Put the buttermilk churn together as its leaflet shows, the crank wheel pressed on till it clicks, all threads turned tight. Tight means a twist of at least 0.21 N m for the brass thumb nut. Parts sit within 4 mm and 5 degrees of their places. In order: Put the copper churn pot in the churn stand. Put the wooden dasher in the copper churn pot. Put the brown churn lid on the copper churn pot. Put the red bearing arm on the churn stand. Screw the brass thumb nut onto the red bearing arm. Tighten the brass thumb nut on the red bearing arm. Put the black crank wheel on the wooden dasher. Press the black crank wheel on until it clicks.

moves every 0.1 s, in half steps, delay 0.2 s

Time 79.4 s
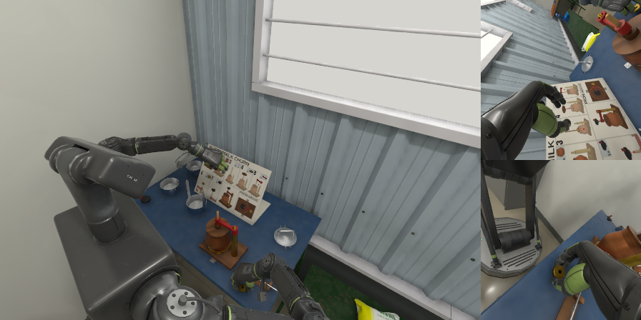C535 R510734365500600500404500528021t515527624i524563626m505564625r490540561l479540555e550652296 L482669472532587538412513545032t515477624i523430625m507430626r490460566l478461560e373631450

R492448506500488500500e510474515
R485438514500478500500r500501498l500501498 Le501492502
R479430521498470501500
R478420528498464501500
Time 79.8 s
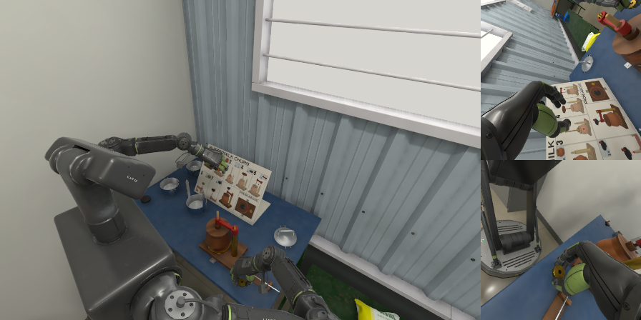C535 R509723367501600500402501519021t515527624i524563626m505564625r490540558l479540553e552647299 L482669472532587538412513545032t515477624i523430625m507430626r490460566l478461560e373630450

R478416533500462500500r499501499l500501499
R480418536500462500500e496466564
R484424536500464500500e491464569
R490428538500464500500r500501499e487464571
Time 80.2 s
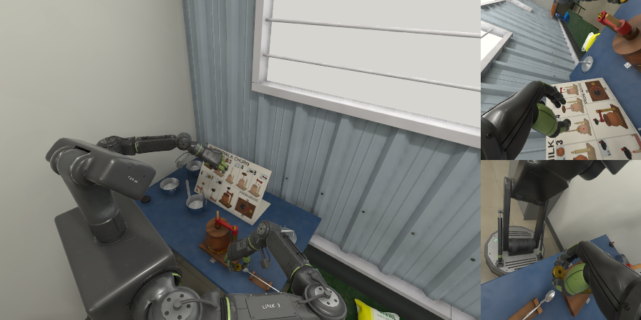C535 R504706374501600499400501491021t515527624i524563626m505564625r490541557l478541551e552640311 L482669472532587538412513545032t515477624i523430625m507430626r490460566l478461560e373629450

R493432541500462500500
R495430545500462500500
R496428546500462500500
R496428546500462500500
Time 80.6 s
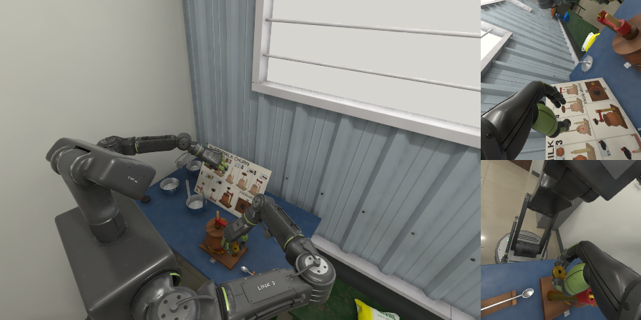C535 R503691384501600500407501463021t515527624i524563626m505564625r490542556l478542551e548633327 L482669472532587538412513545032t515477624i523430625m507430626r490460566l478461560e373629450

R496428546500462500500e459462576
R495434545500464500500e456462570
R495444540500464500500e454466565 Le503506501
R497470530500464500500e455480555
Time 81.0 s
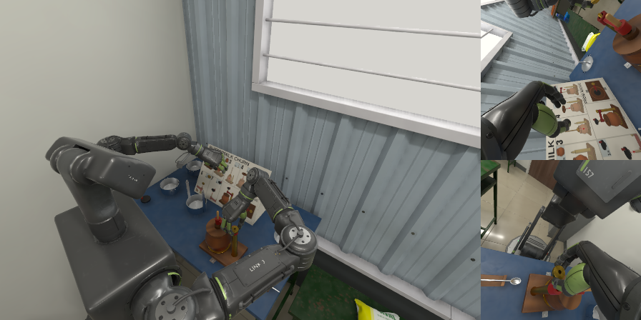C535 R502675394500600499421500439021t515527624i524563626m505564625r490542556l478542551e540625342 L482669472532587538412513545032t515477624i523430625m507430626r490460566l478461560e373629450

R498494523500464500500e458488547
R498520514502470499500e466490536
R500538504502476499500e476502525
R501538497500482500500
